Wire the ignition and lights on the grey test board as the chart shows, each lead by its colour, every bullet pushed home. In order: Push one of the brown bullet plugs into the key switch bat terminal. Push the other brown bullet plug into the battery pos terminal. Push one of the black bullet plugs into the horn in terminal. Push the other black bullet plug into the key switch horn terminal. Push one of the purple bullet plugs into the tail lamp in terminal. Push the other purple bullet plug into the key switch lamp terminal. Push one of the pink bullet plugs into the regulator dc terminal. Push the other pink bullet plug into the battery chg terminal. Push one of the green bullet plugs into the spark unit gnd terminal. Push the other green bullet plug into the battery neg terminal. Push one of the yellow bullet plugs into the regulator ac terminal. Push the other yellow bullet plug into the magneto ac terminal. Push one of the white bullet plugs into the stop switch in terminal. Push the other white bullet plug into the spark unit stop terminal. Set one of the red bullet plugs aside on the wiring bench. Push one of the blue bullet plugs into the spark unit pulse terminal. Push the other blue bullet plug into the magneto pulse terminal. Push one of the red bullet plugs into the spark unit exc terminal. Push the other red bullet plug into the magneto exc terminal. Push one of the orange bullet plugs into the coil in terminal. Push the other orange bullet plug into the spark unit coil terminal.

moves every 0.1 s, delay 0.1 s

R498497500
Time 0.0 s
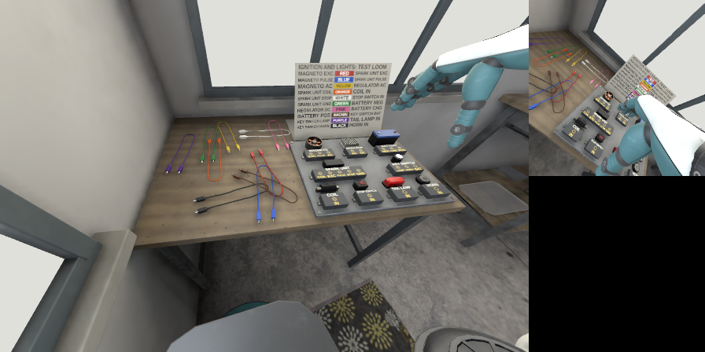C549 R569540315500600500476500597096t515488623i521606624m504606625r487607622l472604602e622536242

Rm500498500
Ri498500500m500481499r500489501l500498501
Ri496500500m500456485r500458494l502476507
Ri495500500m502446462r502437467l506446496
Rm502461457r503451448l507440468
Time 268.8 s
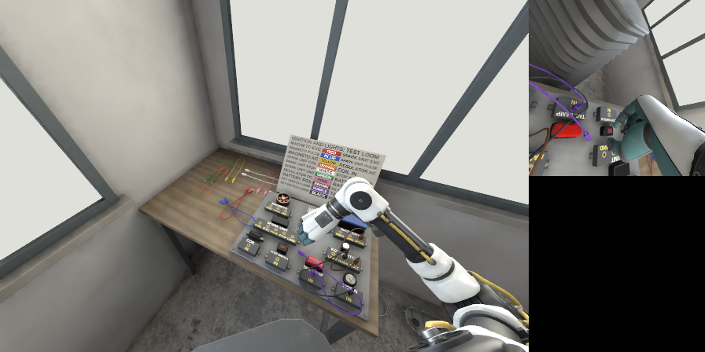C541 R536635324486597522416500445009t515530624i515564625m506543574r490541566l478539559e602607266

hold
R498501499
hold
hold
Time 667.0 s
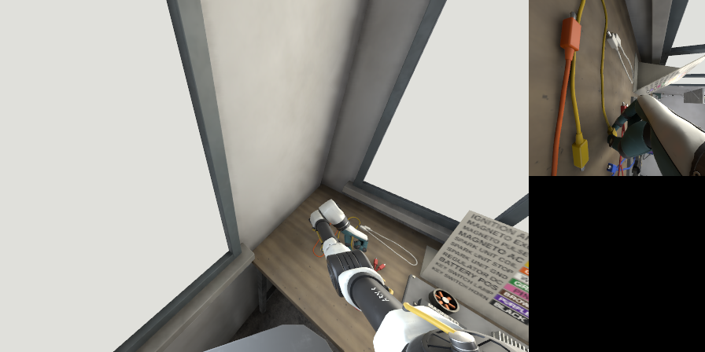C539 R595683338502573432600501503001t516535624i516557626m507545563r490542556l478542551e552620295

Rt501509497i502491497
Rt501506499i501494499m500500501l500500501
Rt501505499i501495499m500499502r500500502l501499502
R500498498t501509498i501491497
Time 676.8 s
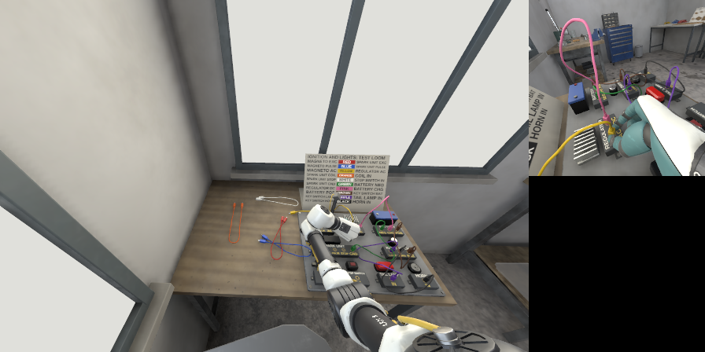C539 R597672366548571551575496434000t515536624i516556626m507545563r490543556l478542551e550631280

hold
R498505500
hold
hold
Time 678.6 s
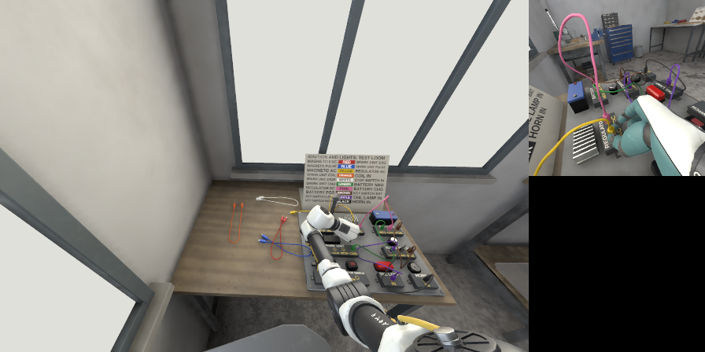C539 R598673366548571551575496434000t517537624i517557626m507545563r490543556l478542551e550631281

R498505501
R498505500
R498506500
hold
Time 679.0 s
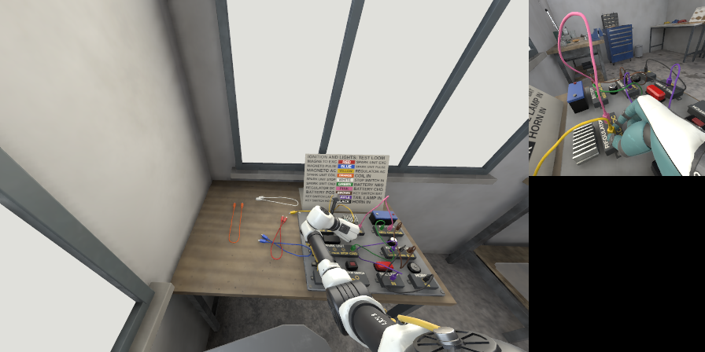C539 R598674366549571551575496434000t517537624i516557626m507545563r490543556l478542551e550631281

R498506501
hold
hold
R498502502t503532484i507466481
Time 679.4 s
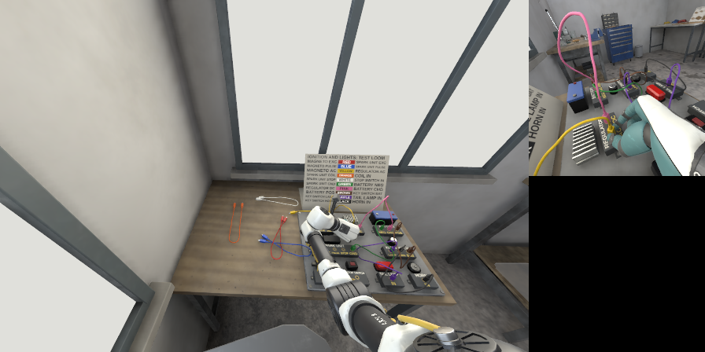C539 R598674367549571551575496434000t517537624i516557626m507545563r490543556l478542551e550631282

R498498502t502529486i506469484
R499496503t502526488i506471486
R499495503t502525489i505473487
Rt502523490i505474488
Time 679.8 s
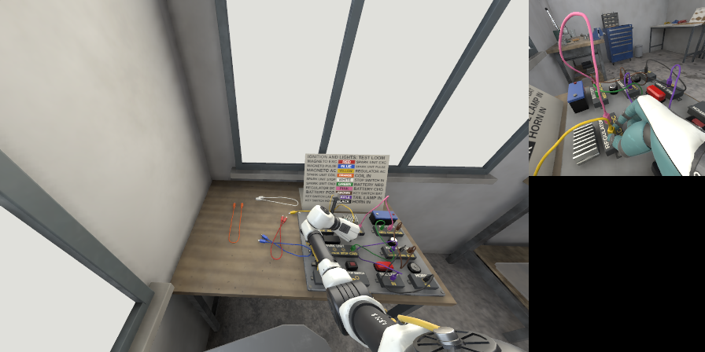C539 R598673366548572550575496434000t516537624i516557626m507545563r490543556l478542551e550631281

Rt503522491i505475489
R498496502t503521491
Ri505476489
Rt503520492
R499498499500500500500
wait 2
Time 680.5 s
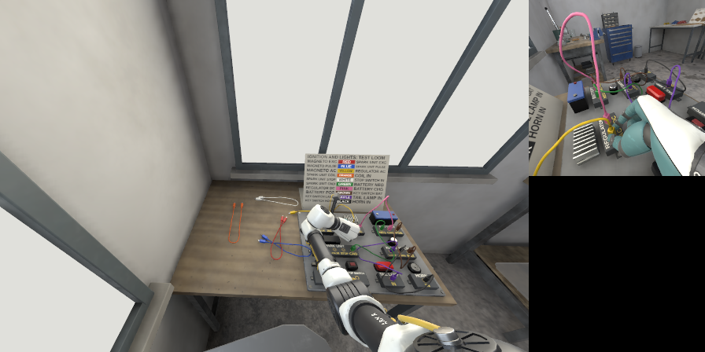C539 R598673366548572550575496434000t516536624i516557626m507545563r490543556l478542551e550630281

hold
R499498499
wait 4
Rt501511497i502488496
Rt500501500i500499500
Rt500498500i500502500
Rt500496500i499504500
Rt500494499i499506499m500500502r500499502l500499501
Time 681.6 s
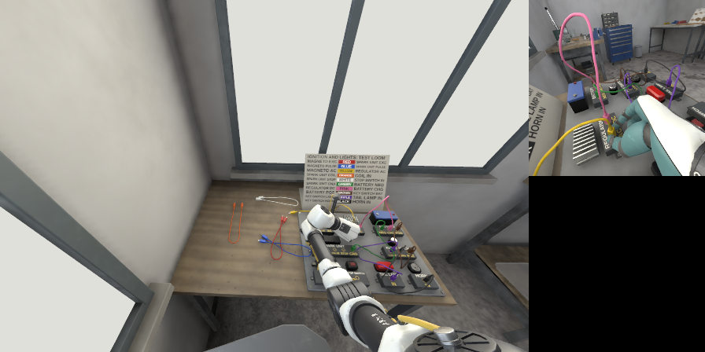C539 R598673366548572550575496434003t516534624i516559626m507545563r490543556l478542551e550631281

Rt500496500i500506499m500497504r500498506l500500503
Ri500503499m499499507r500499504l500499504
Rm499500504r500497504
R499497500i500499500m500500503r500498504l501498505
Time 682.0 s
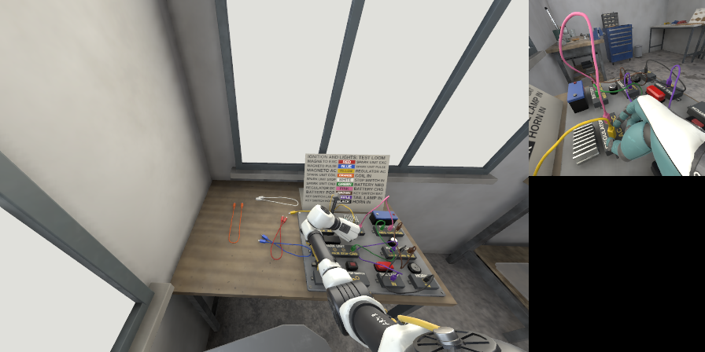C539 R598673366548572550575496434010t515529624i515565625m506543568r490542561l478541555e550631281

R498495500t500501500m500500502r500499505l501498503
R497492499501500500500m500500502l501499503
R495490496m500500502
R493485493m500500502l500500501
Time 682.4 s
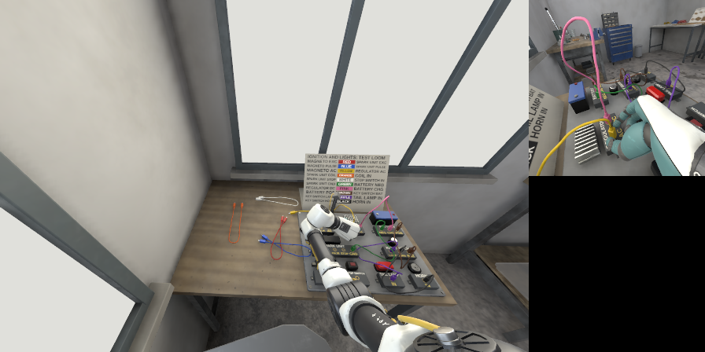C539 R597672366548572550575497434009t516530624i515564625m506543570r490540566l479539559e550631281

R492477490m500500502
R490467490500499500500m500500502
R489459491500497500500m500501502
R488454495499492501500
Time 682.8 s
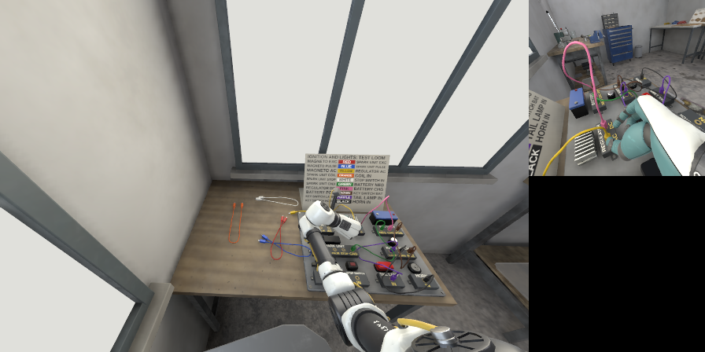C539 R594662363547572551575497434008t516530624i515564625m506543573r490540566l479539559e551632277

R486452499498487502500
R483455505496480503500
R480460511494473503500
R477469516493468503500
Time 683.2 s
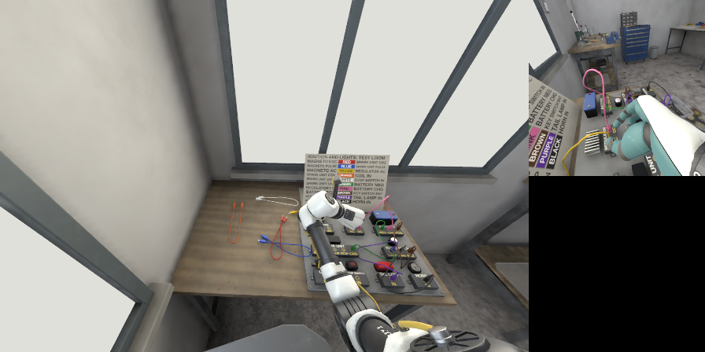C539 R588645364533575556587498451009t516530624i516564625m506543574r490540566l479539559e553634274

R476477520492464503500
R475484522491462503500
R474489522491461502500
R473494522491461500500
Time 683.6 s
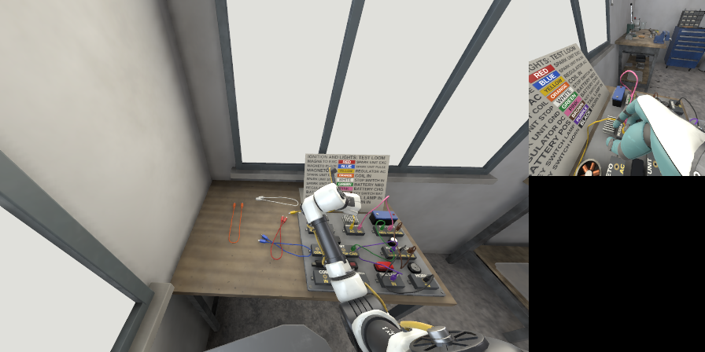C539 R577637372502583556600499498009t516530624i516564625m506543574r490540566l479539559e556633273

R473497523491461499500
R473501524491461498500
R473505523491462497500
R473508523492462496500
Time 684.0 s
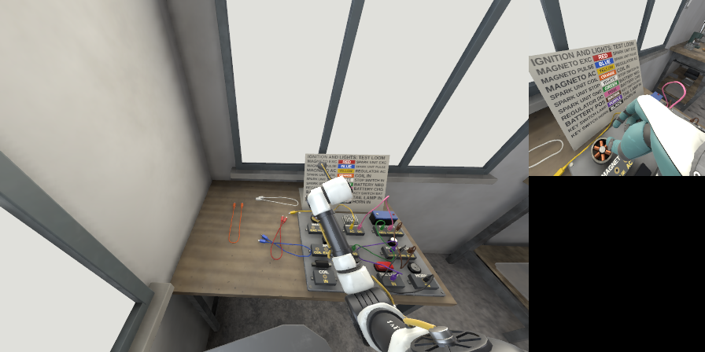C539 R566637381478589539587501549009t516530624i516564625m506543574r490540566l479539559e560631276

R473511523493462495500
R473515523494462494500
R473519522494464493500
R473523521495465493500
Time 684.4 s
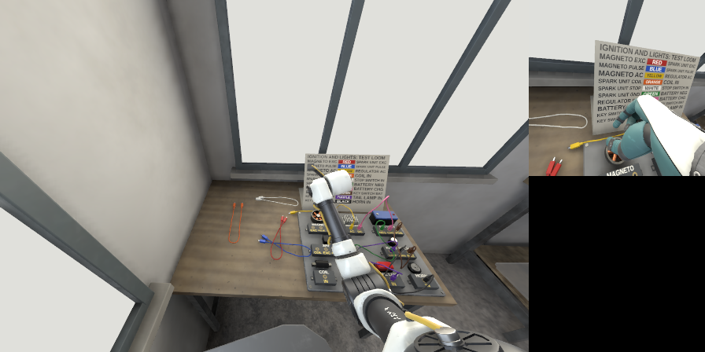C539 R555643389470594516552502585009t516530624i516564625m506543574r490540566l479539559e560627284

R474526519496467493500
R477526516498471494500
R481524513499477495500
R486519509500483496500
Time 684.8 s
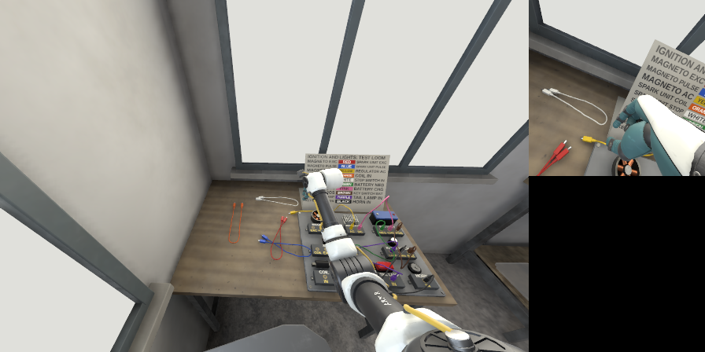C539 R546653396475597499512504599009t516530624i516564625m506543574r490540566l479539559e554622293

R490514505500488497500
R495508502500493498500
hold
R499499499
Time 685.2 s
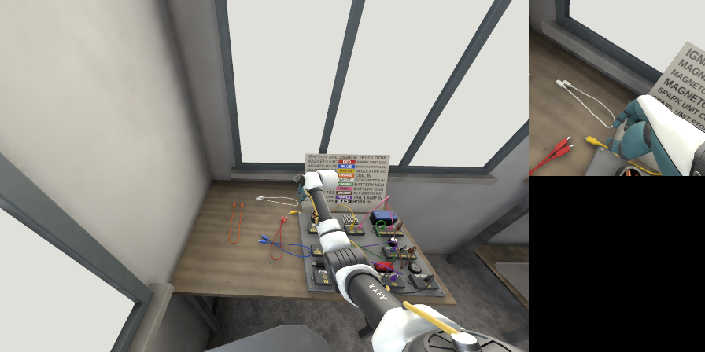C539 R543659399479598495497505600009t516530624i516564625m506543574r490540566l479539559e550619297

hold
hold
R498503498t499497500i499502500
R496510498500499500500
R494522497500497500500i500502500
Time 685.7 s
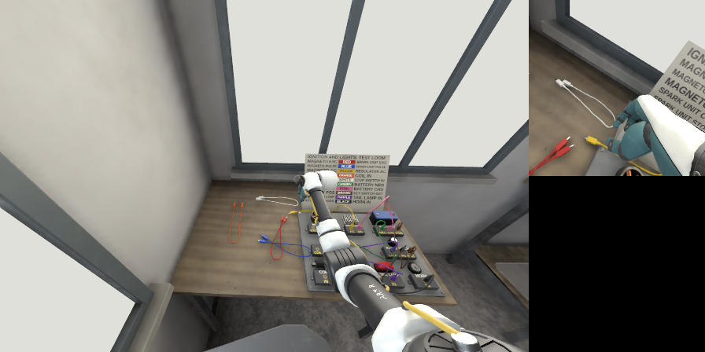C539 R543660399479598495497505600011t515529624i515565625m507543574r490540566l479539559e550619297

R492529497500496500500
R490535496500497500500
R490535496501497500500
R492530496
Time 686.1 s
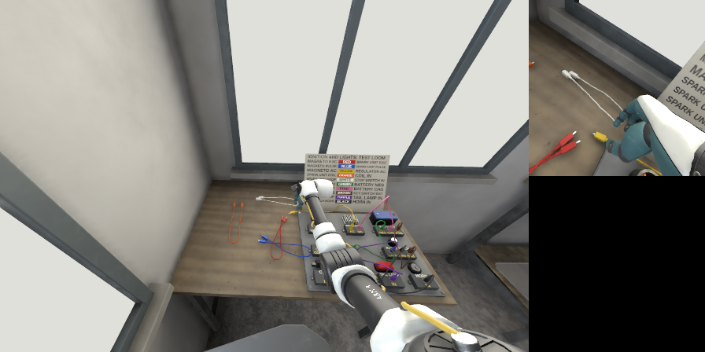C539 R540672398479598494493505600013t515527624i515566625m507544574r490540566l479539559e547619297

R495523497500498499500
R497514499
R498509499
R499506498501500500500
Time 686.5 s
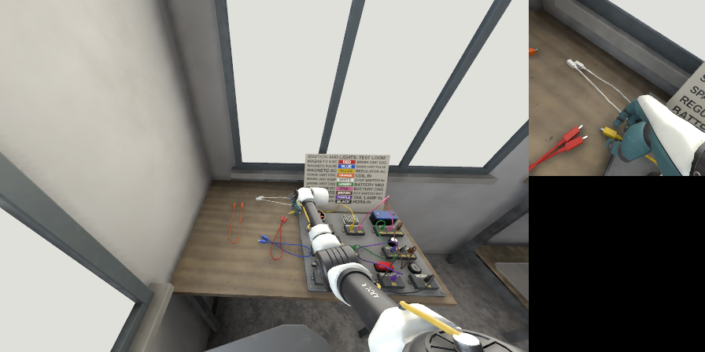C539 R538681397480598493491505599013t515527624i515566625m507544574r490540566l479539559e545619298

R499503498
hold
R499499499
hold
hold
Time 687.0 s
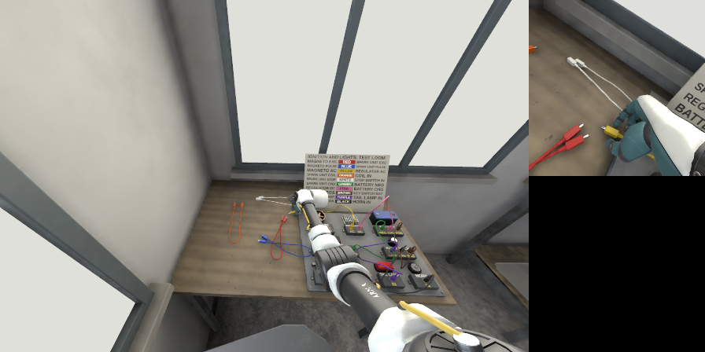C539 R538683397480598494491504599013t515527624i515566625m507544574r490540566l479539559e544619298

Ri499501501
Rt500506500i499497500
Rt500505500i500496500
Rt500505500i500495500
Rt500504500i500495500
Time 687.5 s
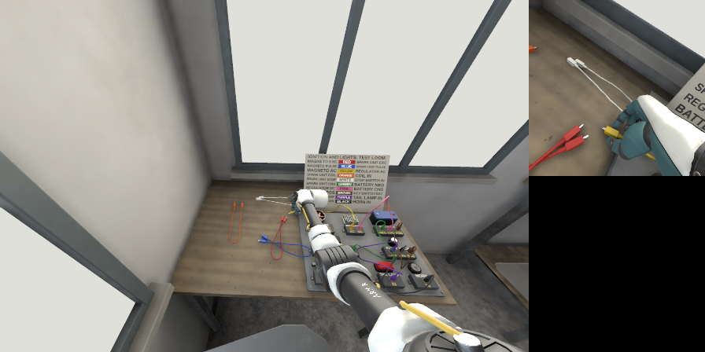C539 R538683398480598494491504599007t515532624i515563625m507544574r490540566l479539559e544618298

Rt500504500i501495500
Rt500504500i501494500
Rt500500499i500497500
Rt501505498i501494498r500500499
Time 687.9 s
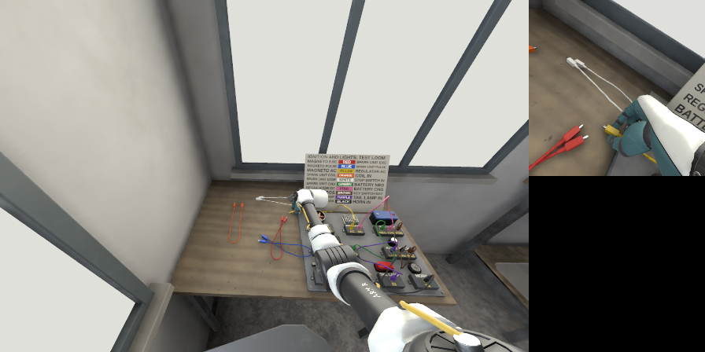C539 R538683398480598494491504599002t515534625i516560626m506544574r490540566l479539559e544618298

Rt501511496i502489495m500500497r500500497l500500498
Rt501515495i502487494l501500497
Ri502488495m500500497r500500497
Rt501510498i501493498m500500497r500500497l501501497
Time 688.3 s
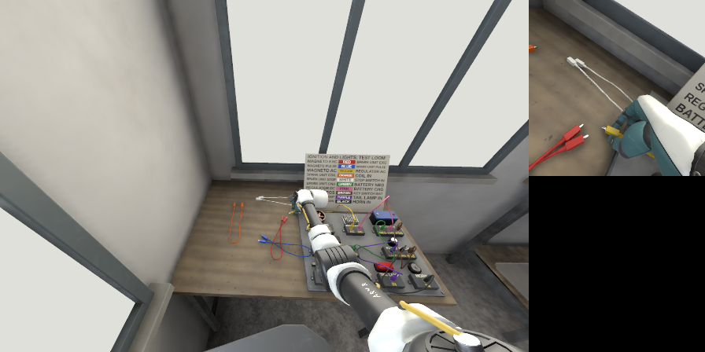C539 R538683397480598494491504599000t514535624i516557625m507544571r490540563l479539557e544618298

Rt502505499i501496499m500500497r500500497
Rm500500497r500500497l500500498
Rt502507498i501494498m500500497r500501497l500500498
R499498499t501507498m500500497l500501498
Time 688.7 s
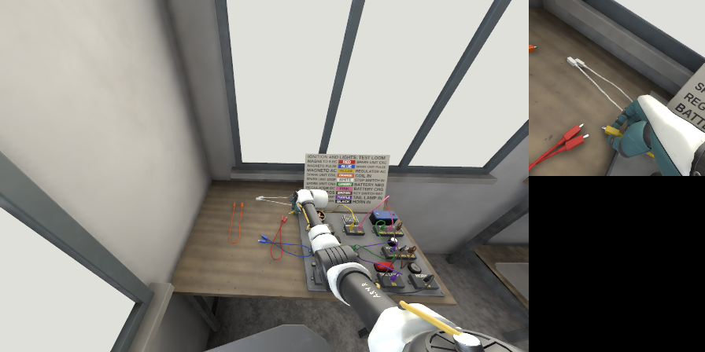C539 R538683398480598494491504599001t515535624i516558625m507544568r490540560l479540554e544618298

R499496499m500500497
R499493498m500501498r499501499l500501499
R499488498t502507498
R498482497
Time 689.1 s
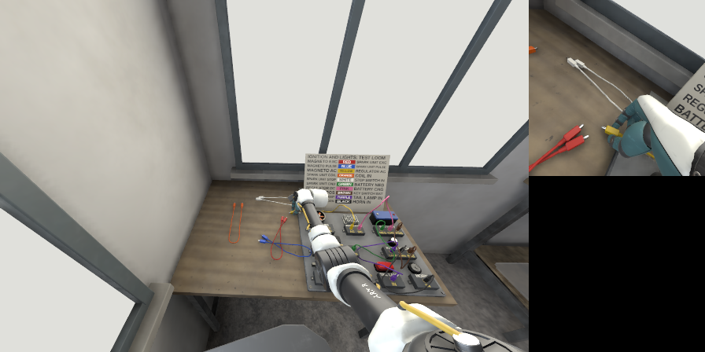C539 R538682397480598494491504599001t515535624i516558625m507545565r490541558l479541552e544619298

R495474496500501500500m500500499r500501499
R492468494
R488464489500502500500
R485462484500503500500
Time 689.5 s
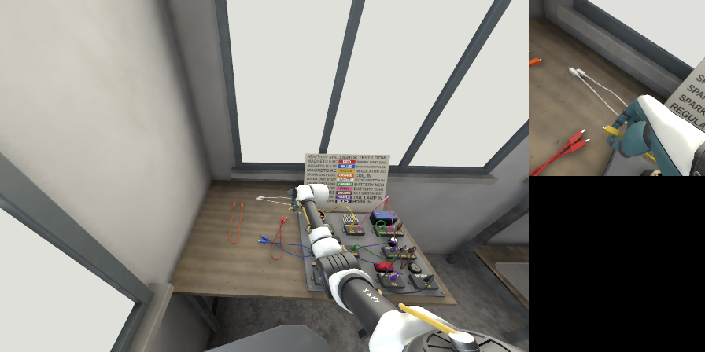C539 R536673396480598494492504600001t515535624i516558625m507545564r490542557l479541552e545621295

R481466477500505500500t502508498i501493498
R479473471500506500500t502510497i501491497r500501499l500501499
R480486466499507500500t502512496i501490496
R482496464499507500500t502513496i502488496m500500499
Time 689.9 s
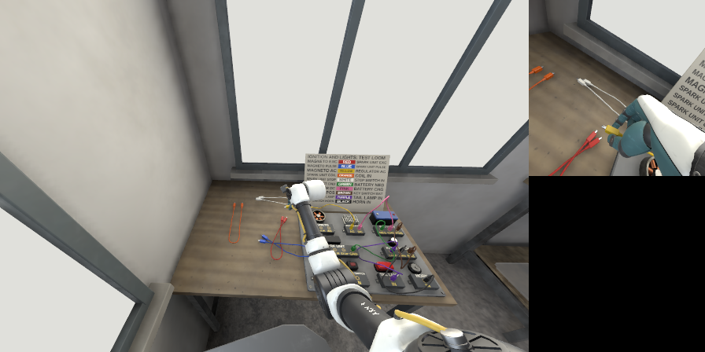C539 R529661387480598496499504600001t515536624i516558625m507545564r490543556l478542551e543627287

R487508467499507500500t502514495i502486495
R493517471500507500500t502516494i502485494
R501525479500505500500t502513496i502487496
R506529485500504500500t501507498i501492498
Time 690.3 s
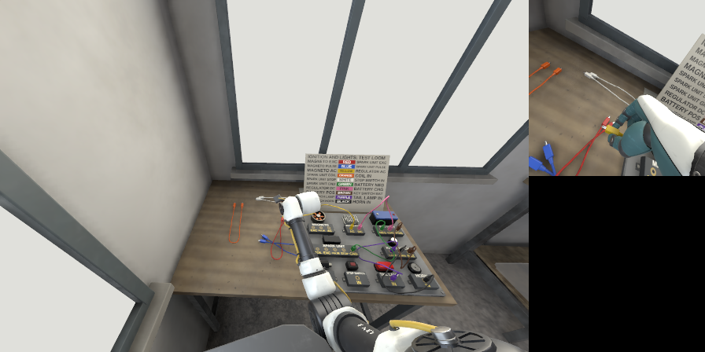C539 R525665375479598498509504600000t515537624i516558625m507545563r490543556l478542551e538634275

R510528492t502506498i501494498
R511526496
R509522498m500500501
R507518499
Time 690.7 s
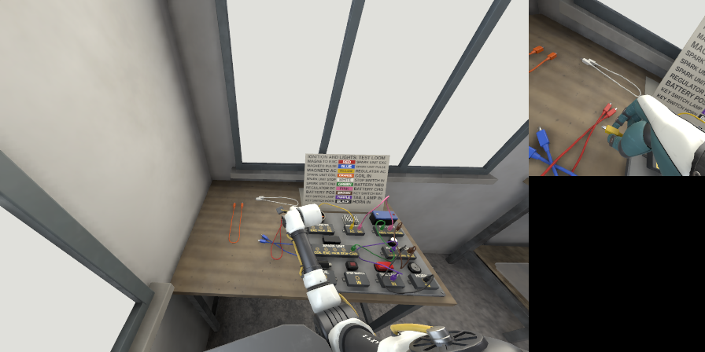C539 R529677372479598498511504599001t516536624i516559625m507545563r490543556l478542551e541636269

R504513499
R503510499
R501506499
R500503499
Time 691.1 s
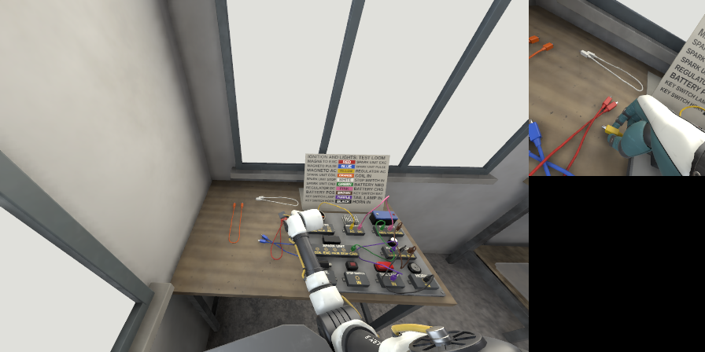C539 R531682372479598498511505599001t516536624i516559625m507545563r490543556l478542551e542637269

hold
hold
hold
R500497499t501505499i501495499
R500495499t500502500i500498500
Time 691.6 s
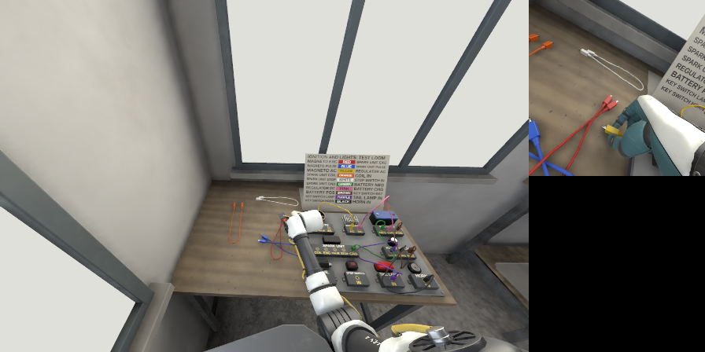C539 R531683372479598498511504599001t516536624i516559625m507545563r490543556l478542551e542637269

R499491498t500499500i500501500
R497485496t500497500i499503500
R495475492t500495500i499505500
R493467488t500494500i499506500m500501503r500498503l501498502
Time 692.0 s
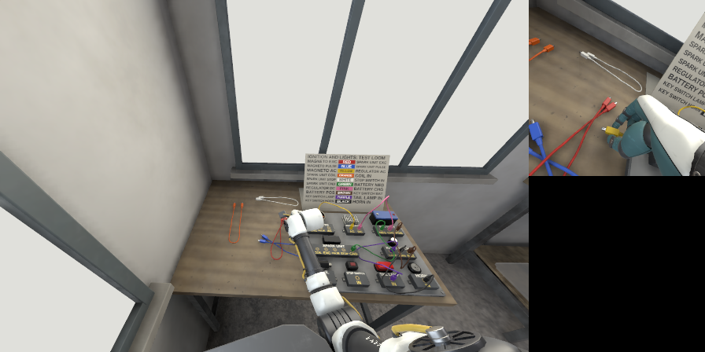C539 R530679371479598498511504599005t515533624i515562626m507545564r490543556l478542551e543637268

R491462485t500495500i500504500m500501504r500497504l500499503
R490462484m499499505r500498506l500498505
R492470487m499499503
R494479491m500498505
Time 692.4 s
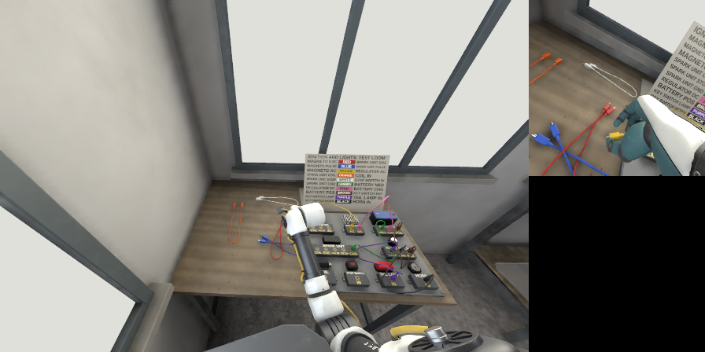C539 R527665366479598498511504599013t515528624i515567626m506544568r490540561l478540555e541638265

R497489495r500500502l500500502
Rm500499504r500500502
Rm500500502r500500502l501500502
Rm500501502r500500502
hold
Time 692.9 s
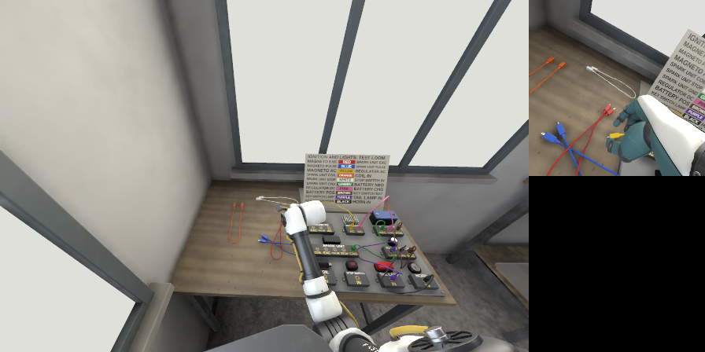C539 R526662364479598498511504599012t515528624i515567626m506543573r490540565l479539558e539638265

Rl500500501
B499499502
B497497506
B494494513
B491490520
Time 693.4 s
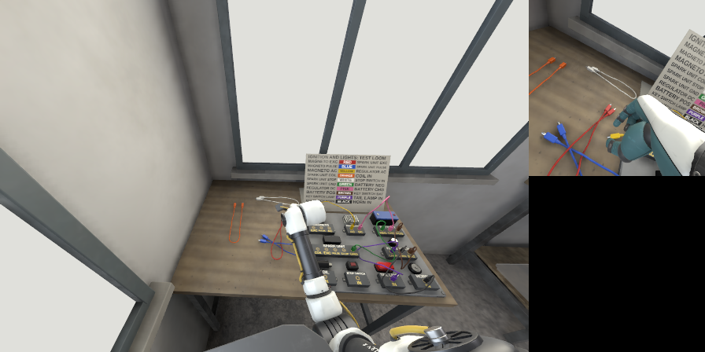C539 R527662364479598498511504599013t515528624i515567626m507544574r490540566l479539559e540638264

B488486528
B485482535
B483479542
B481476547
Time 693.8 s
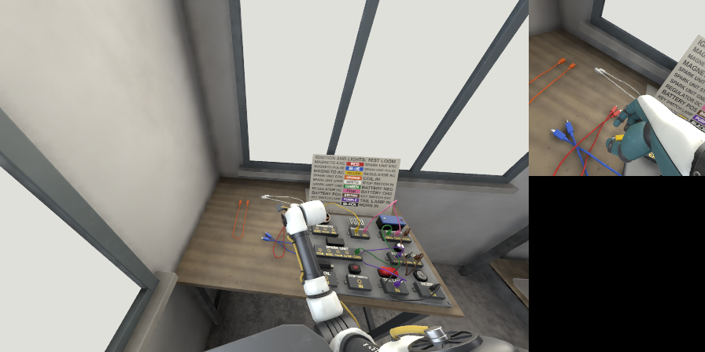C539 R527662364479598498511504599013t515528624i515567626m507544574r490540566l479539559e541638264

B478473554
B476471558
B474468564
B472466567
